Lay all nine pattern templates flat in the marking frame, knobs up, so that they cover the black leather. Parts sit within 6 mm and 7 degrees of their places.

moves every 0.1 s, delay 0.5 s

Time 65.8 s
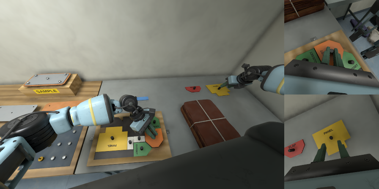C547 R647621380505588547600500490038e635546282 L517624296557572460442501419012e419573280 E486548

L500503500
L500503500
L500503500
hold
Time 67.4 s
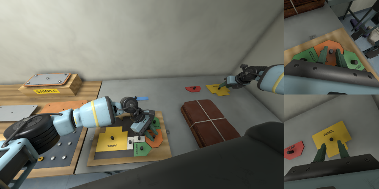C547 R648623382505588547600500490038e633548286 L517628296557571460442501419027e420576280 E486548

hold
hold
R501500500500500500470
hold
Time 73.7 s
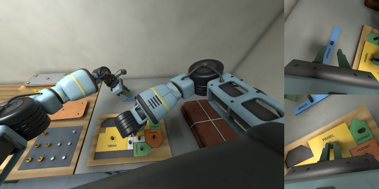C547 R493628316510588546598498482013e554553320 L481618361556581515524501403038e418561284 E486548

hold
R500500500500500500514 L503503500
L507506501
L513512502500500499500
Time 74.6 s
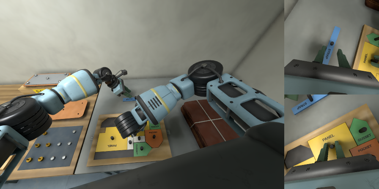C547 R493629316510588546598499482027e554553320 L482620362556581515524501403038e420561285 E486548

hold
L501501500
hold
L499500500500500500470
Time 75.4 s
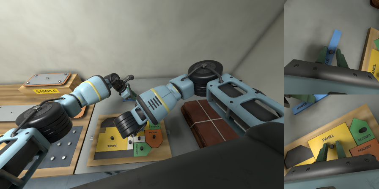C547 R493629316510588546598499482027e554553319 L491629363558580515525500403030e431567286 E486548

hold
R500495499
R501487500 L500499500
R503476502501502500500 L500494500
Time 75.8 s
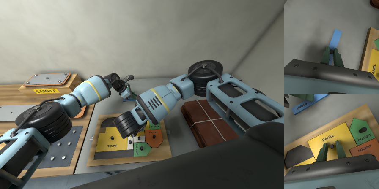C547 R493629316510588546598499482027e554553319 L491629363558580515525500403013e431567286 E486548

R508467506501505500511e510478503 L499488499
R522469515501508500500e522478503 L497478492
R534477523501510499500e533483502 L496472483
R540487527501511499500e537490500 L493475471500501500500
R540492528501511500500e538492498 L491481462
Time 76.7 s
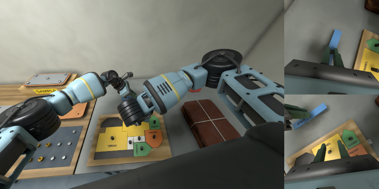C547 R502614321515588546596499472038e563544321 L490621360557581515525500403013e422562285 E486548

R545500531502512499500e533498490 L487500447
R544500530501511499500e529499490 L487500448
R544500530501511499500e526499490 L487501448
R545499531502512499500e524499490 L488500448
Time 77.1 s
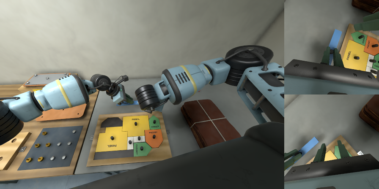C547 R522612335524587543589498454038e584540319 L485614338557580515525501403013e398556275 E486548

R544499530502512499500e519499491 L488500449
R545499530501511499500 L487501449499501500500
R545499530501511499500 L487503449
R545501530501512498500 L488507450
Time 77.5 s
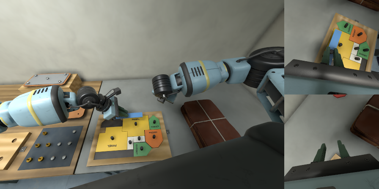C547 R542612348533586540579498439038e597540314 L479615316557580515525501403013e384553265 E486548

R545500530501512498500 L491511459
R544500530501512499500e504500497 L493517472e491508482
R543502529501511499500e500500500 L496518485
R542505529501511498500 L499514494500501500500
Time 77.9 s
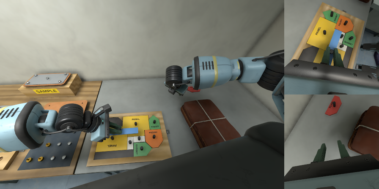C547 R559612360539585536569499428038e603540311 L474615297558580515524501403013e376552255 E486548

R535511524501509499500 L500508499
R526516517501507499500
R514516509501505499500
R505514504
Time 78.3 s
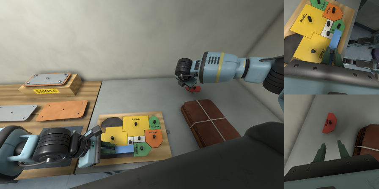C547 R578612373547584529555498417038e607541309 L470620279558580514524500403013e369556244 E486548

R500508501
hold
hold
R500500500
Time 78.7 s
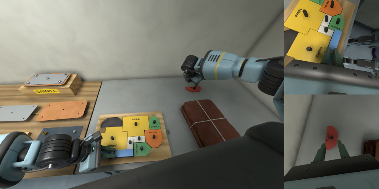C547 R594618383552582522542498409038e604546311 L470624278558580514523500403013e369558243 E486548

hold
L500503500
L501506500
L501506500
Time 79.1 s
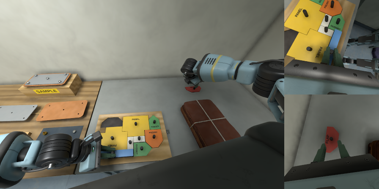C547 R595621384553582522541498409038e603547311 L470624278558580514523500403013e369558244 E486548

L500505500
L500504500
L500503500
L500503500
L500503500
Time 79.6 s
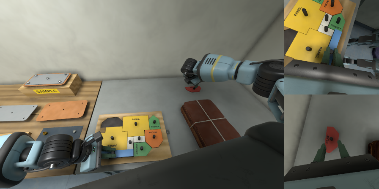C547 R595621384553582522541498409038e603547311 L470625278558580514523500403013e369559244 E486548

L500502500
L500501500
L500501500
hold
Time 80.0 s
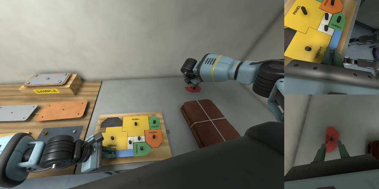C547 R595621384553582522541498409038e603547311 L470627278558580514523500403013e370560244 E486548

hold
R503503501 L500501500500500500514
R506506503
R511512505
R514517507
R514519506
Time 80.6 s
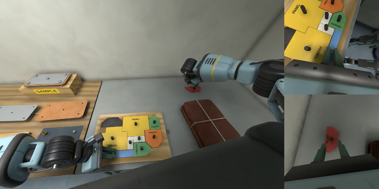C547 R595621384553582522541498409038e603547311 L470628278558580514523500403013e370560244 E486548

R511517505501500500492
R507512503
R504508502
hold
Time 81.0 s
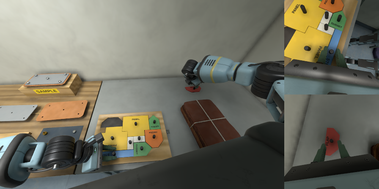C547 R598624385553582522541498409038e603548311 L470628278558580514523500403027e370560244 E486548

hold
hold
R500500500500500500470
hold
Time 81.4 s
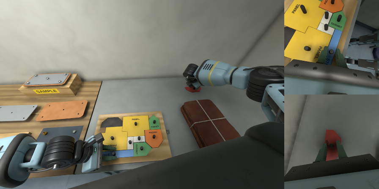C547 R602631387553582522541499409030e602552312 L470628278558580514523500403027e370560244 E486548

hold
hold
hold
hold
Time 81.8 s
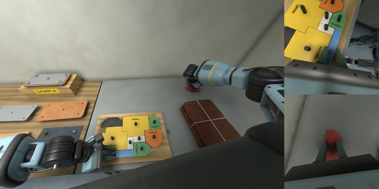C547 R603631387553582523541499409022e602553312 L470628278558580514523500403027e370560244 E486548

R500494500 L500494500
R499487499 L500487500500499500500
R492477497500495500500 L499474502500495500500
R483471493500489500500 L496464505500490500511e495484495
R471473488500482500500e518479491 L487461514500483500500e492480490
R461481484500476500500e516483491 L478462523500477500500
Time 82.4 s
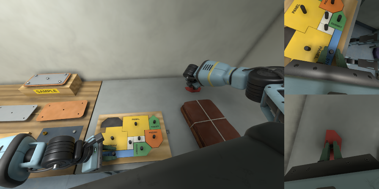C547 R603631387553582523541499409012e602553312 L470628278558580514523500403027e370560244 E486548

R456489483500473500500e514489491 L469471531500474501500
R454494482500473500500e509494494 L463481537500473501500
R454499482499473500500e507497495 L460491540499474500500
R454499482500472500500e504497497 L459496540500474500500
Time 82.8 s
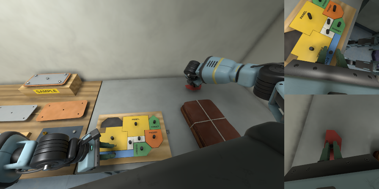C547 R599622386551582527548499412012e606548310 L469618279557580518530500405036e368556242 E486548

R453501481500472501500e503498498 L458500540500474501500
R453500480500473501500e500499500 L458501539500474501500
R453500480500473500500e497499502 L458500539500474500500
R453500480500472500500e495500503 L458500538500474500500
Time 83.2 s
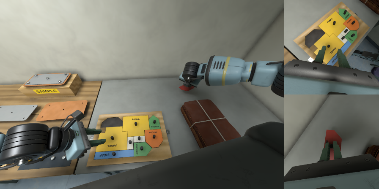C547 R581617379537582544577499437013e612542306 L457605291546581537563500422038e364549235 E486548

R452500479499472500500e494499504 L458500538500474501500
R453500479499472501500e492499505 L460500536500475501500
R454500479500473501500e491498506 L466500530500479501500
R454501478500473501500e489498507 L473500524500483501500
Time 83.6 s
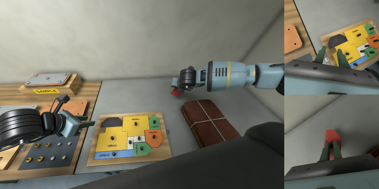C547 R561616371516582555596499473012e613541305 L439604308528581551588500452038e364548233 E486548

R453500477500472500500e487497508 L481500516500488500500
R453499477500472500500e484496509 L489500510500493500500
R454500477500473500500e481496510 L494501504
R454500477500473500500e478495511
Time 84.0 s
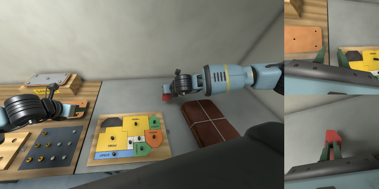C547 R538616361489582556598500519013e610540308 L419604326505582557600499492038e366549238 E486548

R455500476500473500500e476493511
R455500475499472500500e473491511
R455499476499472500500e468488511
R456500476500473500500e465487510
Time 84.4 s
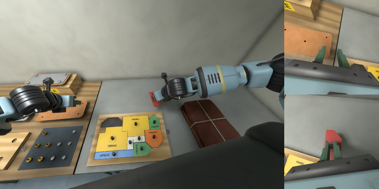C547 R517617351468582547582500557013e602539312 L412604333496582557600500508038e367549241 E486548

R456500476500473500500e459487509
R456499476500473500500e458487507
R457501476500473500500
R459500477500473500500
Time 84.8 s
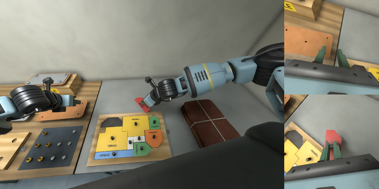C547 R498616341452583529552500585013e590535317 L411604333496582557600500508038e367549241 E486548

R460503476500473500500
R461506477500474501500
R468513481500478501500
R478517486500484500500
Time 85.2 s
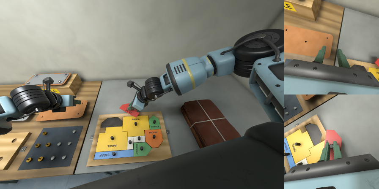C547 R481617331445583510519501598013e577531319 L411604332496582557600500508038e367549241 E486548

R488517492501490500500
R496513498501495500500
R500507500
R501502500
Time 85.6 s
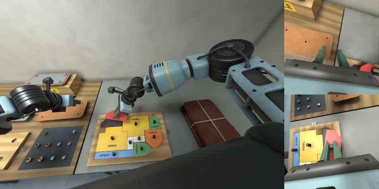C547 R461618320445582485475501597012e560544321 L412604332496582557600500508038e367549241 E486548

hold
L500500500
hold
hold
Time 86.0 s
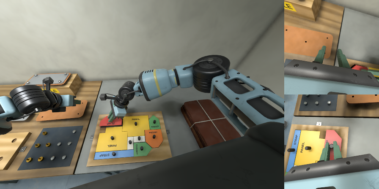C547 R457625318448582478463501593013e556550320 L412604332496582557600500507038e367549241 E486548

R501503500500500501500
R501505500
R501505499500500501500
R500504500
R500504500
R500503500
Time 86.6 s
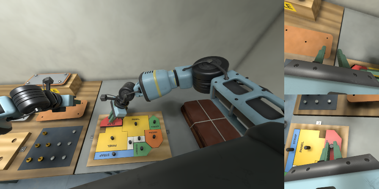C547 R457625318447582478463501593012e556551320 L412604332496582557600500508038e367549241 E486548

R500502500
R500502500
R501503500
R501503500
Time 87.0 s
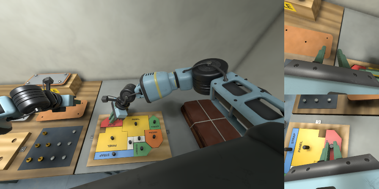C547 R457628317447582478463501593013e557552320 L412604332496582557600500507038e367549241 E486548

hold
hold
R500501500500500500514
hold
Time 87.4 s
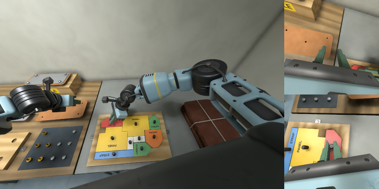C547 R457628317447582478463500593013e556553320 L412604332496582557600500507038e367549241 E486548

hold
hold
R500496500
R500490500
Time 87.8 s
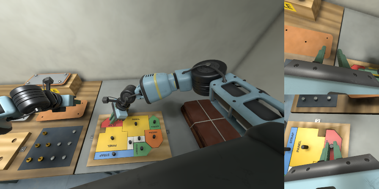C547 R458629317447582478463501593019e556553320 L412604332496582557600500507038e367549241 E486548

R500479500
R501467500
R504457502500500500511e510471502
R510451502
R520453505
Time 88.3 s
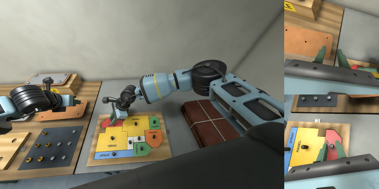C547 R458629317447582478463501593027e557553320 L412604332496582557600500507038e367549241 E486548

R532461508
R543475511
R549488513
R548497512e543498492
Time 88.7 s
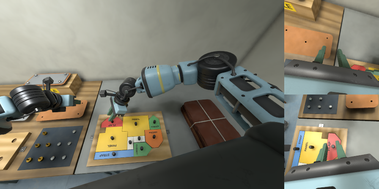C547 R458615318447582478463500593029e559544321 L412604332496582557600500507038e367549241 E486548

R540499510
R530500508
R519500505
R510501503 L500500500
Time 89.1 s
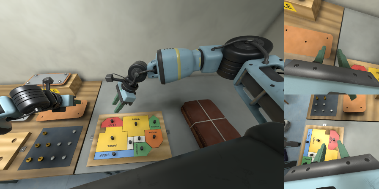C547 R474598322447582479463500593038e579535319 L412604332496582557600500507038e367549241 E486548

hold
hold
R500500500
hold
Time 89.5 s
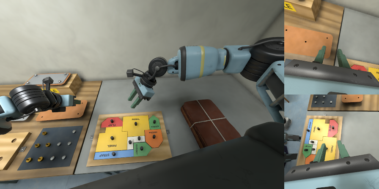C547 R490597325446582478463500593038e591535316 L412604332496582557600500507038e367549241 E486548

hold
hold
hold
hold
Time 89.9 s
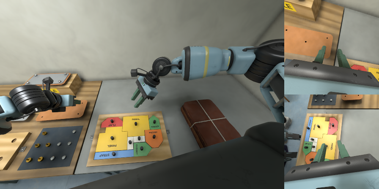C547 R491598326447582478463500593038e592536316 L412604332496582557600500508038e367549241 E486548

hold
hold
hold
hold
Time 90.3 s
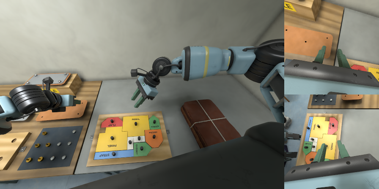C547 R491598326447582478463500593038e592536316 L412604332496582557600500507038e367549241 E486548

hold
hold
hold
hold
